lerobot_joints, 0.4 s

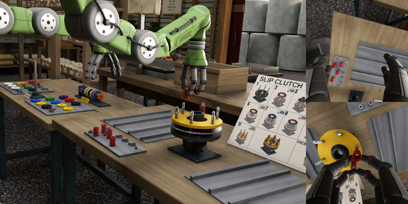R joints 10 26 31 57 117 151 56, 605 -286 1029, 0 0 -100, 62 79 0, 13, tips 18 -14 146, 18 15 146, -18 6 143, -18 -7 143. L joints -6 22 55 29 131 133 -50, 619 142 1034, 0 0 -100, 99 -13 0, 126, tips 19 74 147, 18 -74 147, -18 -74 146, -18 74 147. Torso joints 818. Base. Camera -482 -799 1250, 83 52 -22, 54 -84 6
{"right_j1.pos": 9.6, "right_j2.pos": 26.3, "right_j3.pos": 30.6, "right_j4.pos": 57.1, "right_j5.pos": 117.4, "right_j6.pos": 151.0, "right_j7.pos": 55.8, "right_grip.pos": 10, "right_thumb_x.pos": 18.2, "right_thumb_y.pos": -13.8, "right_thumb_z.pos": 146.1, "right_index_x.pos": 18.4, "right_index_y.pos": 15.2, "right_index_z.pos": 146.3, "right_middle_x.pos": -18.4, "right_middle_y.pos": 5.6, "right_middle_z.pos": 142.8, "right_ring_x.pos": -18.4, "right_ring_y.pos": -7.4, "right_ring_z.pos": 143.2, "left_j1.pos": -6.0, "left_j2.pos": 21.6, "left_j3.pos": 54.6, "left_j4.pos": 29.0, "left_j5.pos": 131.0, "left_j6.pos": 132.8, "left_j7.pos": -50.5, "left_grip.pos": 100, "left_thumb_x.pos": 18.5, "left_thumb_y.pos": 73.6, "left_thumb_z.pos": 146.8, "left_index_x.pos": 18.4, "left_index_y.pos": -74.1, "left_index_z.pos": 146.8, "left_middle_x.pos": -18.4, "left_middle_y.pos": -74.4, "left_middle_z.pos": 146.4, "left_ring_x.pos": -18.4, "left_ring_y.pos": 74.1, "left_ring_z.pos": 146.7, "t1.pos": 817.7, "forward.pos": 0.0, "left.pos": 0.0, "turn_left.pos": 0.0}

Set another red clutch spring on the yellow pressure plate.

{"right_j1.pos": 10.0, "right_j2.pos": 28.5, "right_j3.pos": 29.6, "right_j4.pos": 52.9, "right_j5.pos": 117.6, "right_j6.pos": 152.9, "right_j7.pos": 54.5, "right_grip.pos": 0, "right_thumb_x.pos": 18.2, "right_thumb_y.pos": -5.8, "right_thumb_z.pos": 142.8, "right_index_x.pos": 18.4, "right_index_y.pos": 1.6, "right_index_z.pos": 141.4, "right_middle_x.pos": -18.4, "right_middle_y.pos": 2.1, "right_middle_z.pos": 141.1, "right_ring_x.pos": -18.4, "right_ring_y.pos": -4.2, "right_ring_z.pos": 142.0, "left_j1.pos": -6.0, "left_j2.pos": 21.5, "left_j3.pos": 54.7, "left_j4.pos": 29.0, "left_j5.pos": 131.0, "left_j6.pos": 132.8, "left_j7.pos": -50.5, "left_grip.pos": 100, "left_thumb_x.pos": 18.3, "left_thumb_y.pos": 72.8, "left_thumb_z.pos": 147.6, "left_index_x.pos": 18.4, "left_index_y.pos": -73.4, "left_index_z.pos": 147.0, "left_middle_x.pos": -18.4, "left_middle_y.pos": -74.5, "left_middle_z.pos": 146.3, "left_ring_x.pos": -18.4, "left_ring_y.pos": 74.6, "left_ring_z.pos": 146.2, "t1.pos": 817.7, "forward.pos": -0.2, "left.pos": -0.1, "turn_left.pos": 0.0}
